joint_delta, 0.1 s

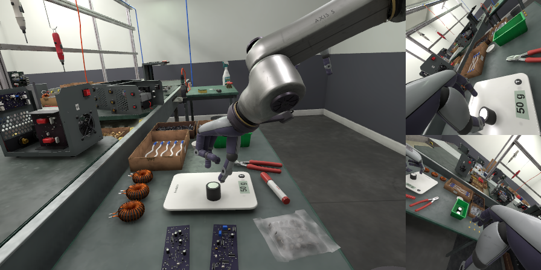R joints -34 28 109 -59 28 59, 532 0 265, 0 0 -100, 95 31 0, 106, tips 16 -12 136, 28 115 137, 5 116 138, -18 116 134. L joints 27 47 60 25 30 -78, 646 528 90, 20 13 -97, -92 36 -14, 23, tips 16 -19 137, 25 -83 138, 5 -36 98, -11 -30 88. Camera 394 938 339, 53 -79 -32, -84 -54 -6

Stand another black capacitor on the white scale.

L454484532444487585498t500499500i500501500m500500500r500500500
